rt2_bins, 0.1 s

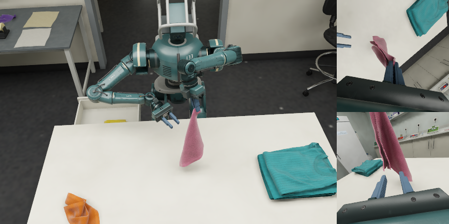R 416 -40 998, 78 61 -17, 61 -79 -5, 35. L 532 64 1221, 26 21 -94, 73 60 33, 3. Base. Camera 1593 -52 2281, -70 -1 -71, 3 100 -4

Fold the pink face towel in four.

0 127 129 127 126 125 130 175 128 128 128 128 128 129 254 128 128 128
